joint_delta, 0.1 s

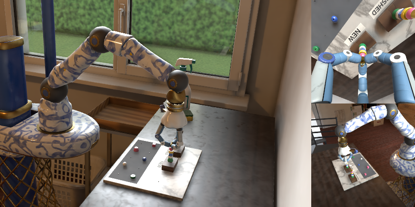R joints 5 38 -4 75 3 67 -26, 604 -74 95, 0 0 -100, 96 28 0, 8, tips 0 -13 132, 10 6 132, -10 5 132. Torso joints 535. Base. Camera 912 -1183 731, -30 88 -38, 94 35 6

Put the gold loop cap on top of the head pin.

R500500500500500499500492t500502499i497498498m504498498 B500500500
